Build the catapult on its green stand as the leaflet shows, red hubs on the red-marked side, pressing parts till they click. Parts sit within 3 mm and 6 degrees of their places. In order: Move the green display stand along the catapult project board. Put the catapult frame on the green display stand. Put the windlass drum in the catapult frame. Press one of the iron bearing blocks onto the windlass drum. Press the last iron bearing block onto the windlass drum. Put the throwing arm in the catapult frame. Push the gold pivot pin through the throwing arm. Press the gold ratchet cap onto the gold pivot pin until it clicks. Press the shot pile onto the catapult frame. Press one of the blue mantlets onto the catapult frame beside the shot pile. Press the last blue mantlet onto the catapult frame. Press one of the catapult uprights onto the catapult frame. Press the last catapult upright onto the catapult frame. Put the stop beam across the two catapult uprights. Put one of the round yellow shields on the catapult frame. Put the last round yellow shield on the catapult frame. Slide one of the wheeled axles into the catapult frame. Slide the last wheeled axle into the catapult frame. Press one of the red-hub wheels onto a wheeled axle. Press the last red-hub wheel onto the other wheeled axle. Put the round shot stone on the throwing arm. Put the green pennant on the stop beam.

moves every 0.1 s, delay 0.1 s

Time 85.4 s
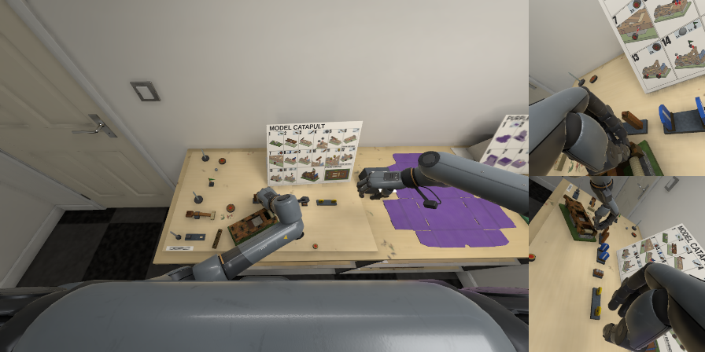C556 R593647331500600500409500541019t517529624i525564625m506565625r487540567e624550252 L499671334493600503553507415007t517466623i524443625m506442624r486458556e446620253 E500556

hold
hold
hold
L500501500501500500500
L500502499
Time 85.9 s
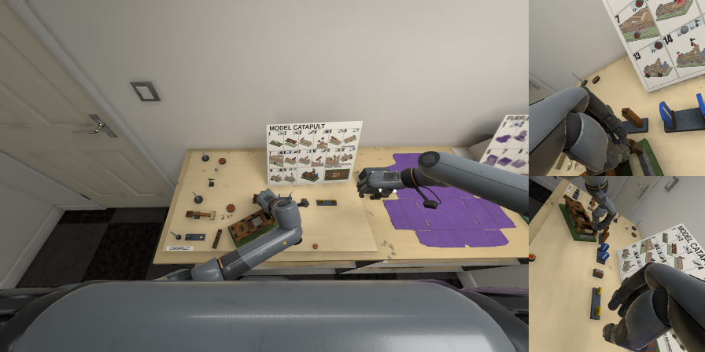C556 R593647331500600500409500541019t517529624i525564625m506565625r487540567e624550252 L499672333492599507553510416007t517466623i524443625m506442624r486458556e445621253 E500556

L499503499
L499503500
L500504500
L500505500
L500504501
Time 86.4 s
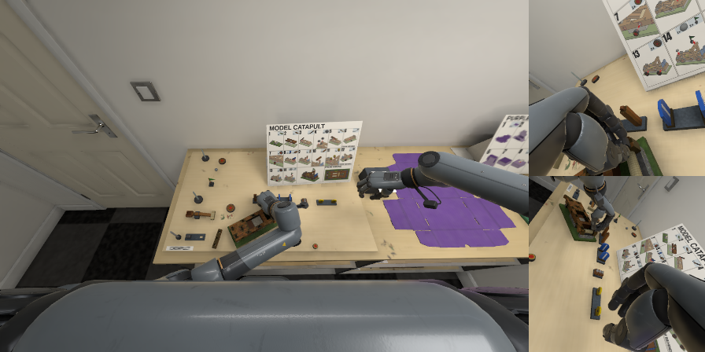C556 R593647331500600500409500541019t517529624i525564625m506565625r487540567e624550252 L499674333492599508553511416007t517466623i524443625m506442624r486458556e445621253 E500556

L500505500
hold
L499504500
L499501500
L499498500
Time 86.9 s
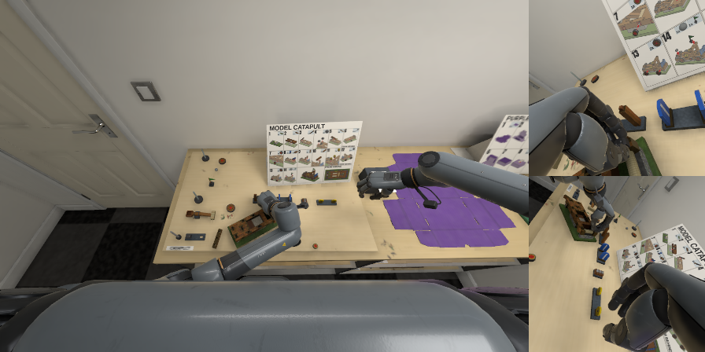C556 R593647331500600500409500541019t517529624i525564625m506565625r487540567e624550252 L499674333492599508553511416007t517466623i524443625m506442624r486458556e445621253 E500556

hold
L500498500
hold
hold
hold
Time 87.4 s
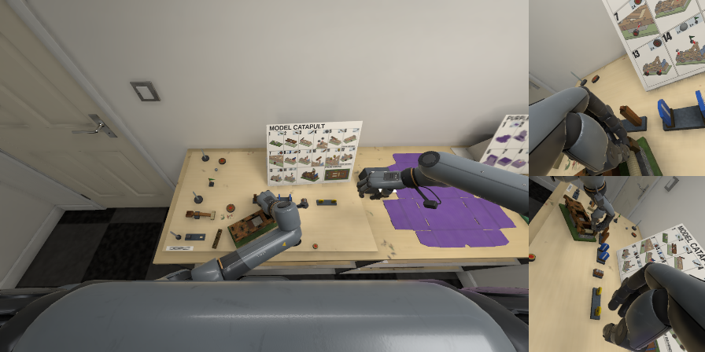C556 R593647331500600500409500541019t517529624i525564625m506565625r487540567e624550252 L499674333492599508553511416007t517466623i524443625m506442624r486458556e445621252 E500556

Lt503482494m500509495
hold
L500499500
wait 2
L500501500
L500502500t502486496i499508497m500507497
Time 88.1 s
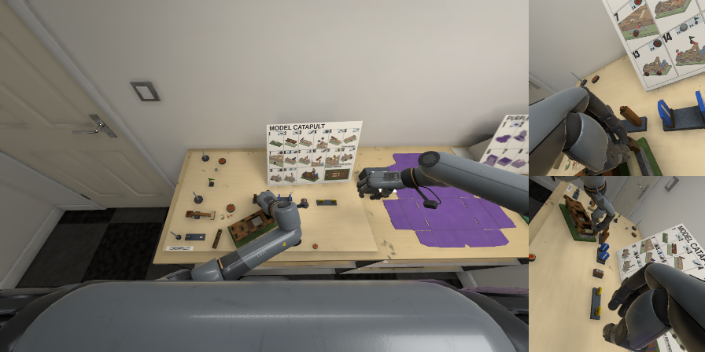C556 R593647331500600500409500541019t517529624i525564625m506565625r487540567e624550252 L499674333492599508553511416008t517467623i524443625m506443624r486458556e445621252 E500556

Lt501495499i500503499m500502499
Lt500501500i500499500m500499500
Lt500501500i500499500m500499500
Lt500502500i500498500m500498500
Lt500502500i500498500m500498500
Lt500503500i500497500m500497500
Li500496500r500501502
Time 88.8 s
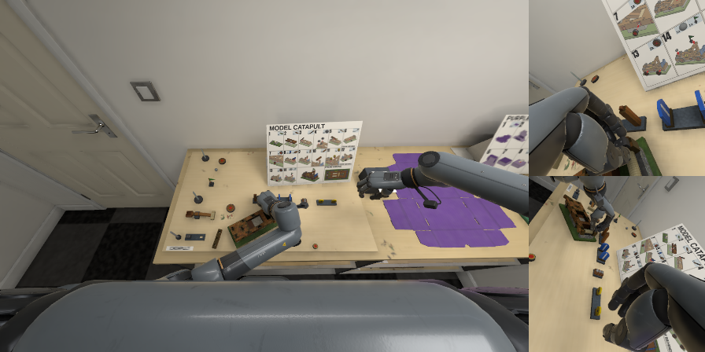C556 R593647331500600500409500541019t517529624i525564625m506565625r487540567e624550252 L499674333492599508553511416014t517470624i525440625m506439624r486458556e445621252 E500556

Lt500500499i500496500m500498500r500501505
Lt500499500r500501505
Lm500499500r500501506
Lr500501505
Lr500501504
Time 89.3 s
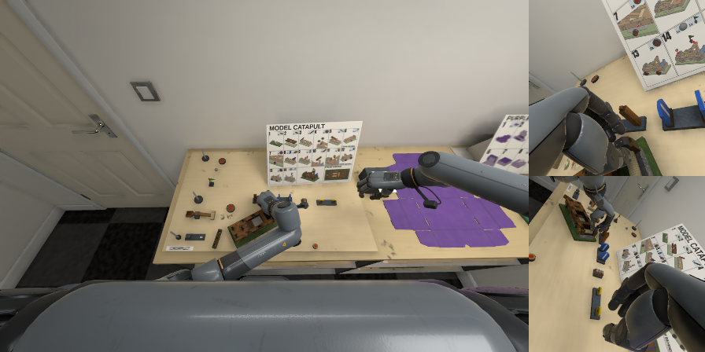C556 R593647331500600500409500541019t517529624i525564625m506565625r487540567e624550252 L499674333492599508553511416018t517471623i525436625m506437624r487459563e445621252 E500556

hold
L500500500m500499500r500500501
L500498500r500500501
L500489500
L499477500t500502500i500499499m500498500
L499463500500503500500
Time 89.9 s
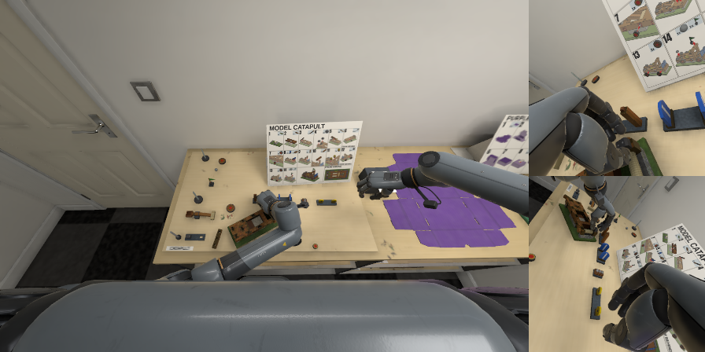C556 R593647331500600500409500541019t517529624i525564625m506565625r487540567e624550252 L499672333492599508553511416018t517470624i525436625m506436624r487460566e445621252 E500556

L499453499500507500500t500501500i500499500e490501502
L494452498500514500500e479500502
L488459496500521500500e468499499
L481475494499526500500
L476491493499528500500
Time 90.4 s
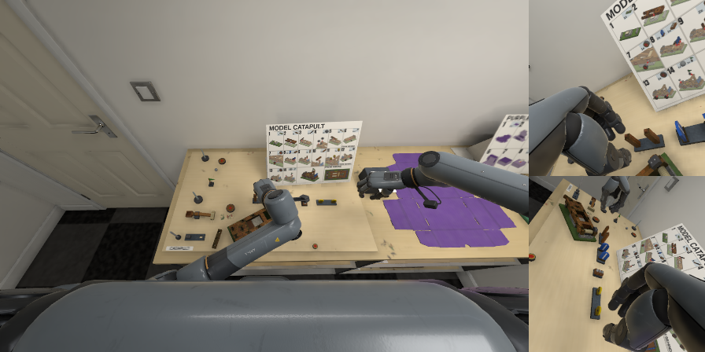C556 R593647331500600500409500541019t517529624i525564625m506565625r487540567e624550252 L496649332494599509534511407021t517472624i525434625m506434624r487460567e436621252 E500556

L475498492499529500500
L475499492499529499500
L476500492499529499500e443476494
L476500492499530500500
L475500492499530500500
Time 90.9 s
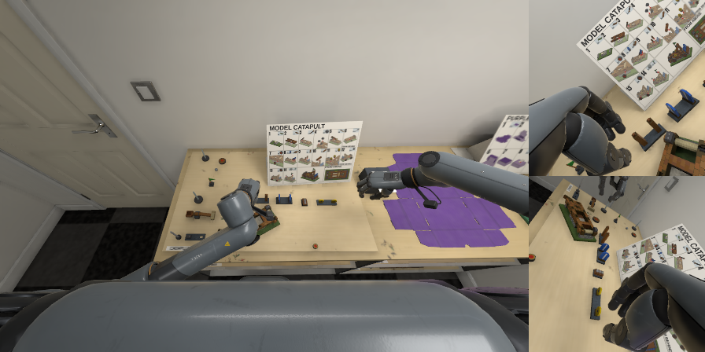C556 R593647331500600500409500541019t517529624i525564625m506565625r487540567e624550252 L484647328500600509480509402021t517472624i525434625m506434624r487460567e407613246 E500556

L475501492499529500500
L476501492499529500500
L476501493499530500500
L476501493498530500500
L476501493498529500500
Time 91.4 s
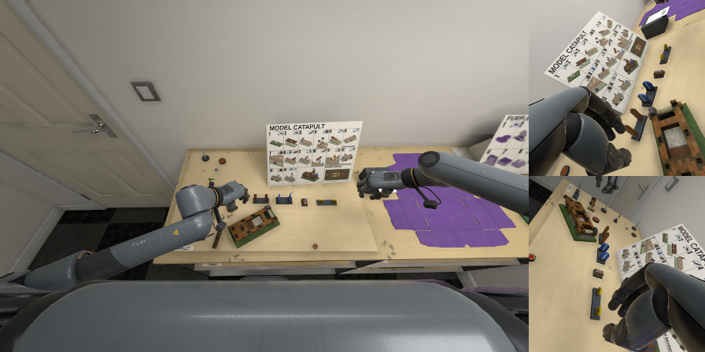C556 R593647331500600500409500541019t517529624i525564625m506565625r487540567e624550252 L471647323503600507430507429021t517472624i525434625m506434624r487460567e381589249 E500556

L476501493499528501500
L475501493499528501500
L475501494498528501500
L476500494499528501500
L477500493499529501500
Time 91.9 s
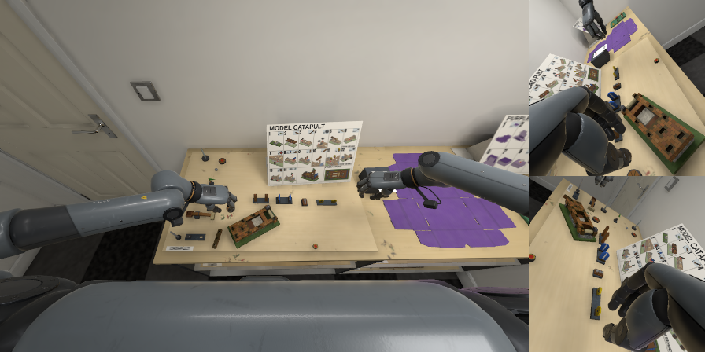C556 R593647331500600500409500541019t517529624i525564625m506565625r487540567e624550252 L457647318504600504403505476021t517472624i525434625m506434624r487460567e372560261 E500556

L476500493498530501500
L476499493498530501500
L476500492499530501500
L476500493499530501500
L476501493499530501500
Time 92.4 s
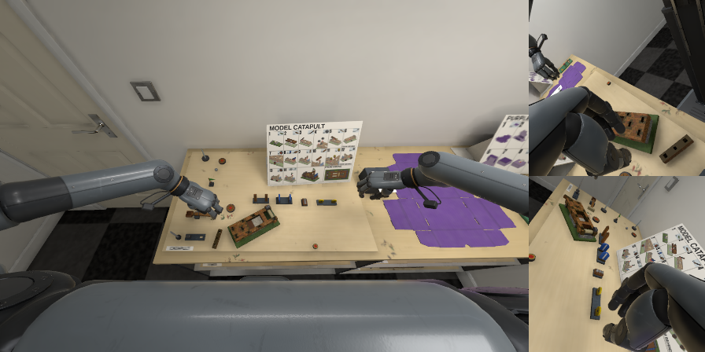C556 R593647331500600500409500541019t517529624i525564625m506565625r487540567e624550252 L445647313504600502405503530021t517472624i525434625m506434624r487460567e372555265 E500556

L476501493500530502500
L476500492500530502500
L476500492500530502500
L475501493500530502500
L475501493500530502500
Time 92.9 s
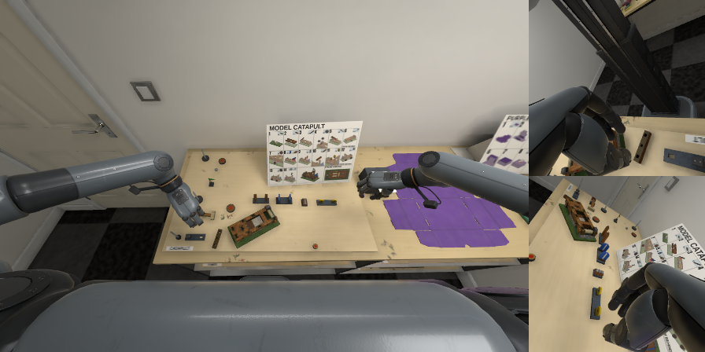C556 R593647331500600500409500541019t517529624i525564625m506565625r487540567e624550252 L432647309503600501436501577021t517472624i525434625m506434624r487460567e373556268 E500556

L475502492500530502500
L476509492501529502500
L478519494501528502500e502506504
L485534495500521501500
L492547499500511501500
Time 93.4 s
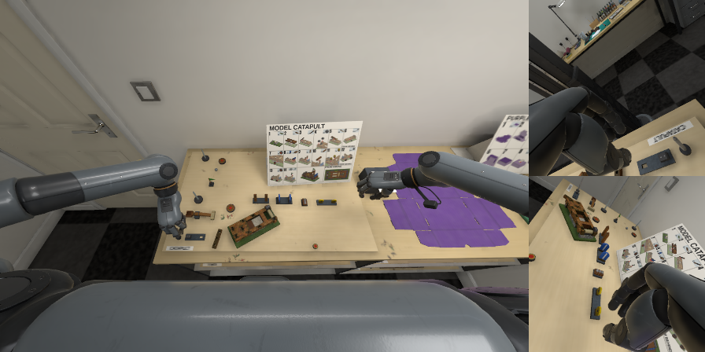C556 R593647331500600500409500541019t517529624i525564625m506565625r487540567e624550252 L419651304502600501486499599021t517472624i525434625m506434624r487460567e374558269 E500556

L498548500500505501500
L500541500
L500531499501501501500
L500522500
L500513499
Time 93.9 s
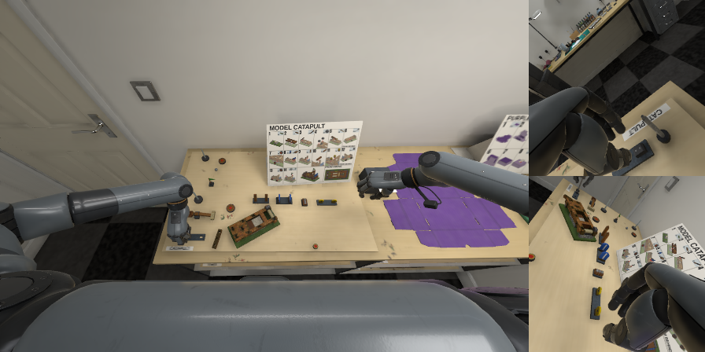C556 R593647331500600500409500541019t517529624i525564625m506565625r487540567e624550251 L417673303501600501497499600021t517472624i525434625m506434624r487460567e379571272 E500556

L500505500
hold
hold
L498506500499500501500
L497513499499499502500
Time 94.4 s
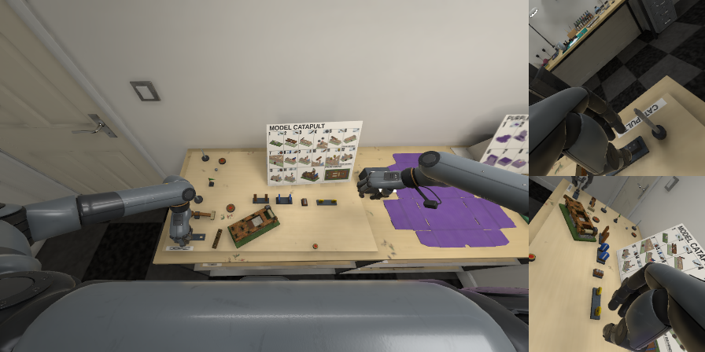C556 R593647331500600500409500541019t517529624i525564625m506565625r487540567e624550252 L417676304501600501498499600021t517472624i525434625m506434624r487460567e380573273 E500556

L498514499
L499512499
L500509499
L500507499
L500504500
